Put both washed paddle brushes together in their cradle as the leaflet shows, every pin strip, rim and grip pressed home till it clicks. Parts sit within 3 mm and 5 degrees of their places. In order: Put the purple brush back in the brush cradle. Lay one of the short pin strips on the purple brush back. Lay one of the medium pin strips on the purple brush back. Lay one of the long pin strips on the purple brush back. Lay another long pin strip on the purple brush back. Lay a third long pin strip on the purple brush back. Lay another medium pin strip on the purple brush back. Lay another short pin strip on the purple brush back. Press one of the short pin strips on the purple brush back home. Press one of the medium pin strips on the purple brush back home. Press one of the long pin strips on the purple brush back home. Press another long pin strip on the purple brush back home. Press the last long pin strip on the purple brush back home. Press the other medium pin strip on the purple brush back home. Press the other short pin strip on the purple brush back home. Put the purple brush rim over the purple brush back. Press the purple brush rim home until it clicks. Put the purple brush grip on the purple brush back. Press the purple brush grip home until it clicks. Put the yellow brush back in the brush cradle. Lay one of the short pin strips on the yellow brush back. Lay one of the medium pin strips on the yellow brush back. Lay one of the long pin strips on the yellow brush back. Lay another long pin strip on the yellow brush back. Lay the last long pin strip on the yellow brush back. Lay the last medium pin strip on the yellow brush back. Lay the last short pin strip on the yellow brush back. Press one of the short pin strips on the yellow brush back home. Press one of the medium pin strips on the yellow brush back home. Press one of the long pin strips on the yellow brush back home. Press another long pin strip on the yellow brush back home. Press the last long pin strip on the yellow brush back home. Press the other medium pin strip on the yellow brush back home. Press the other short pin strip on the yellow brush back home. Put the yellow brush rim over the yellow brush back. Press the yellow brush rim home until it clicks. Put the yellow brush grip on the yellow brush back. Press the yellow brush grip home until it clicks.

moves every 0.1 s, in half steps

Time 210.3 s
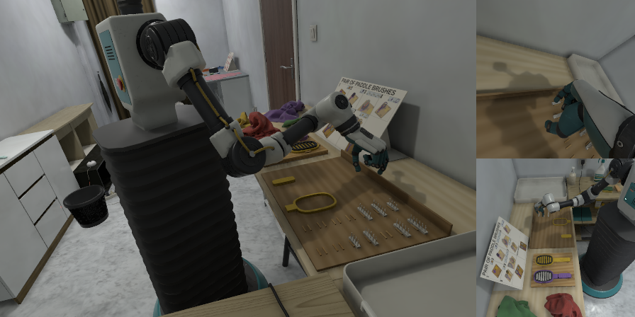C525 R587608425500600500582500442028t515517624i516576625m506544574r490540566l479539560e495573405

R526510432500592500500
R525516437499586502500
R520524448499572502500
R513532460497558500500
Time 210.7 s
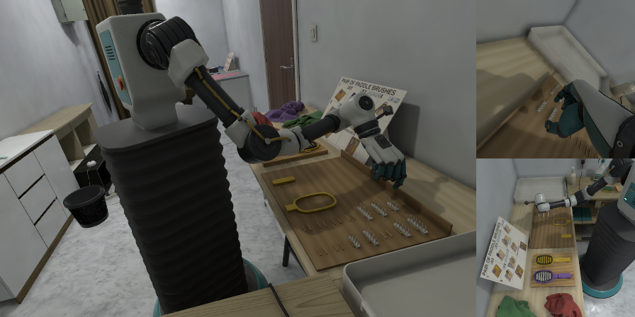C525 R593612412500600501535501406028t515517624i516576625m506544574r490540566l479539560e506569413

R505538476497536500500
R503536490500518500500
R500526497
R497514500
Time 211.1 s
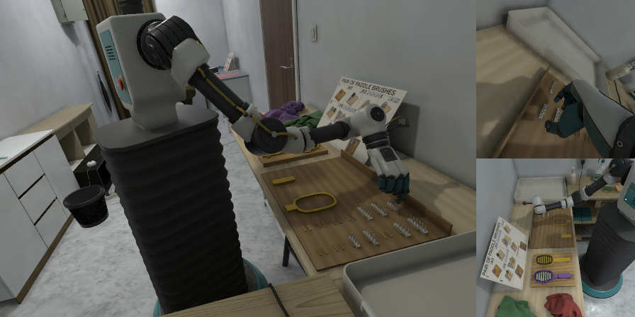C525 R595619408500600500518500402028t515517624i516576625m506544574r490540566l479539560e510567418

R496504502
hold
R497498500
hold
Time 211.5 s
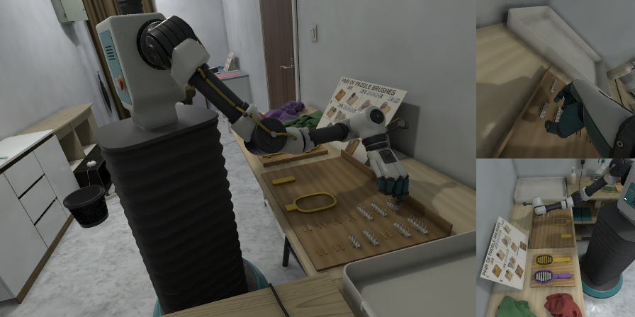C525 R594621409500600500518500402028t515517624i516576625m506544574r490540566l479539560e510567418

hold
R503502500
R508508499
R510510500498500499500
